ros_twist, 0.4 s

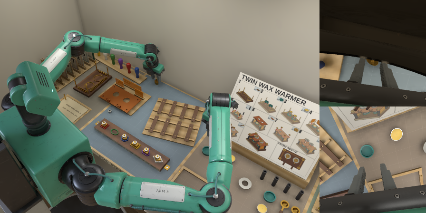R 603 -361 145, 0 0 -100, 0 -100 0, 32. L 771 164 42, 21 3 -98, 18 -98 1, 32. Base. Camera -100 -763 1166, 47 49 -73, 71 -70 -1

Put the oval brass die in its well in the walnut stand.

right_twist: {linear: {x: 0.000, y: 0.000, z: 0.000}, angular: {x: 0.00, y: 0.00, z: 0.00}}
right_gripper: {position: 0.032}
left_twist: {linear: {x: 0.000, y: 0.002, z: -0.012}, angular: {x: 0.00, y: 0.00, z: 0.00}}
left_gripper: {position: 0.032}
cmd_vel: {linear: {x: 0.000, y: 0.000}, angular: {z: 0.000}}
